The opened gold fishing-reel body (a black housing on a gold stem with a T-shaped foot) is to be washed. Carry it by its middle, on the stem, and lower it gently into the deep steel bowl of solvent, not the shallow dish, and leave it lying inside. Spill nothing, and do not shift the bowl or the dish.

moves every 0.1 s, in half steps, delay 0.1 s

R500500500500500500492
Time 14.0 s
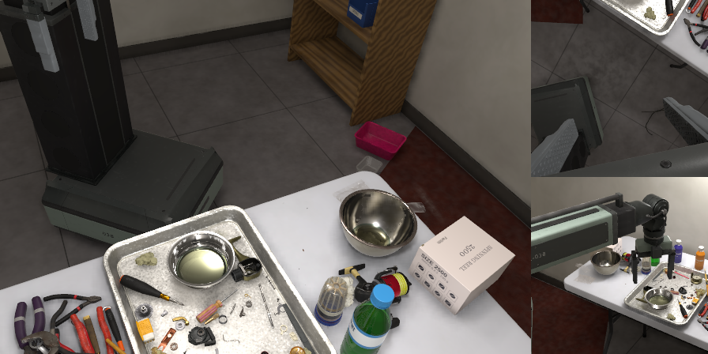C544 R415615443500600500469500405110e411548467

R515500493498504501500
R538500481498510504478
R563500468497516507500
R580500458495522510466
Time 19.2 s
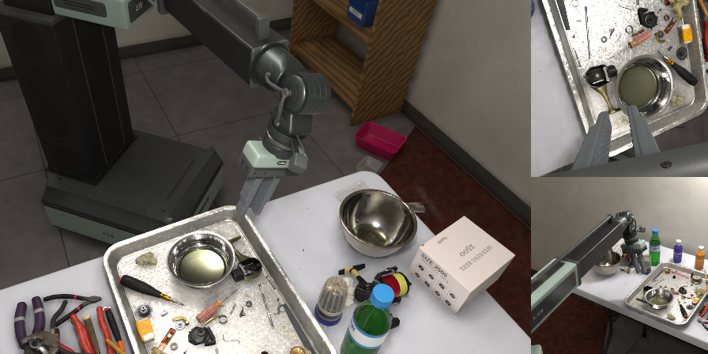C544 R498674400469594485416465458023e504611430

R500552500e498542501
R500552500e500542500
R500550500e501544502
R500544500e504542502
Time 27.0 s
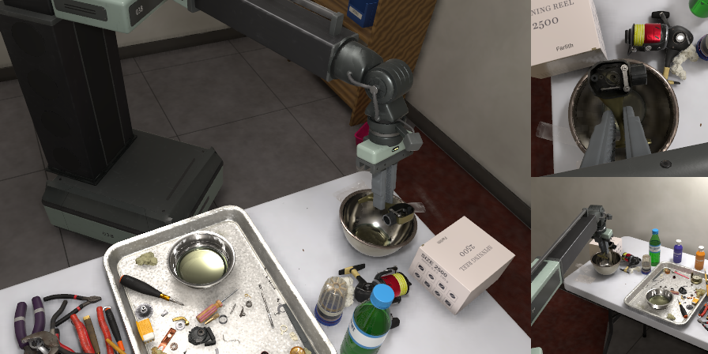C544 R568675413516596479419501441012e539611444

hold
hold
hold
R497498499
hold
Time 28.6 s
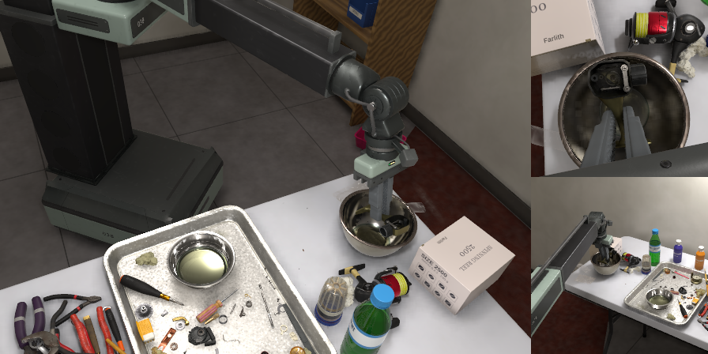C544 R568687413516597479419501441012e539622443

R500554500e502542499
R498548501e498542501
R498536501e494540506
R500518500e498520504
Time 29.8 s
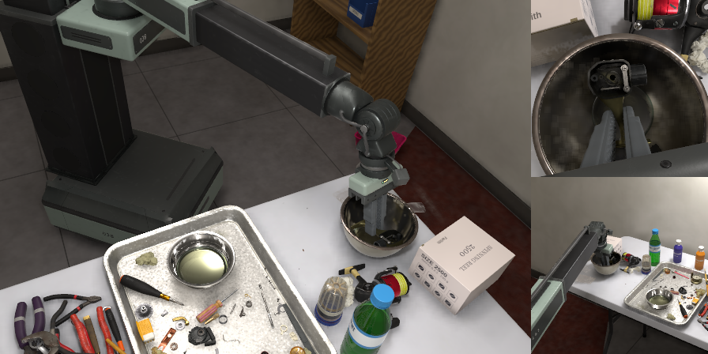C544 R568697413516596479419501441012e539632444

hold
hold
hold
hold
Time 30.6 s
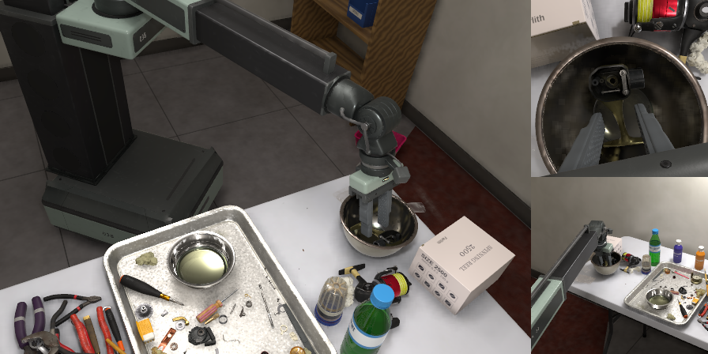C544 R568695413516596479419501441040e539631444

R500446500e496456505
R500444500e494456506
R500446500e498458504
R500446500e497458502
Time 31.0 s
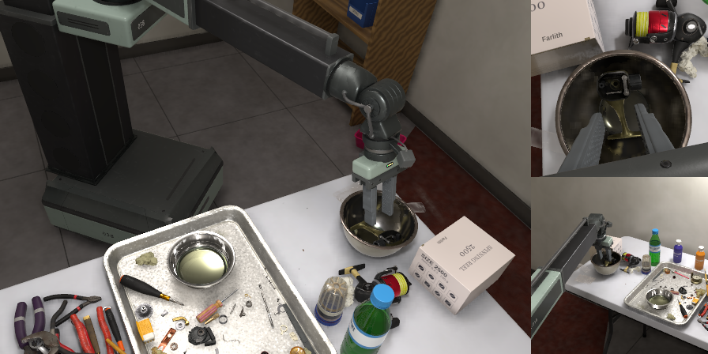C544 R568683413517596478419501441040e538619445

R500446500e498458501
R500446500e498458501
R500446500e497458502
R498446501e498458501
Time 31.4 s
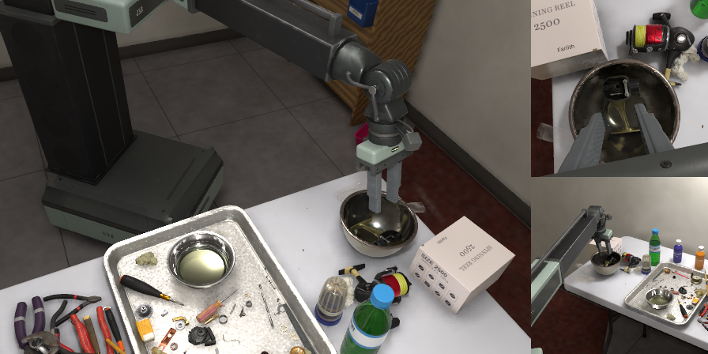C544 R568673413517596477419501441040e538609445

R498454501e501458497
R500466500e505466492
hold
hold
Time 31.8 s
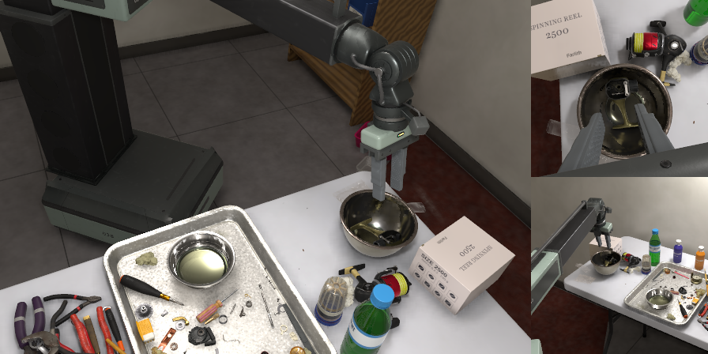C544 R568666413516596479419501441040e539602444

hold
hold
hold
hold
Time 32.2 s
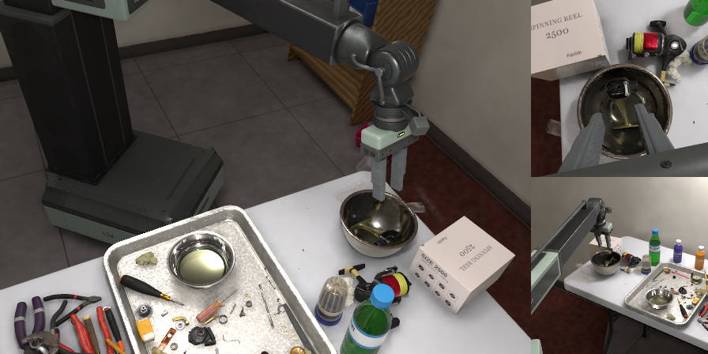C544 R568667413516596479419501441040e539602444

hold
hold
hold
hold
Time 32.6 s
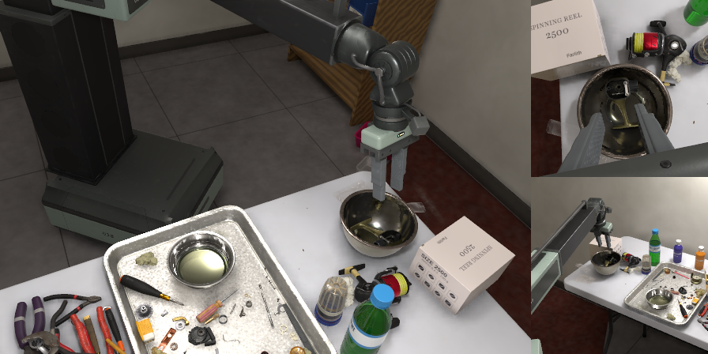C544 R568667413516596479419501441040e539602444

hold
hold
hold
hold
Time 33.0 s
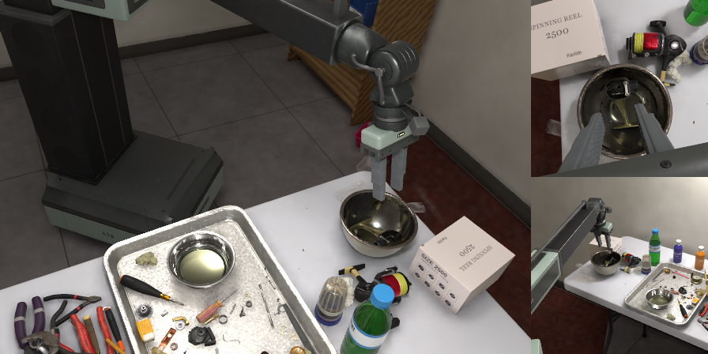C544 R568667413516596479419501441040e539602444

done
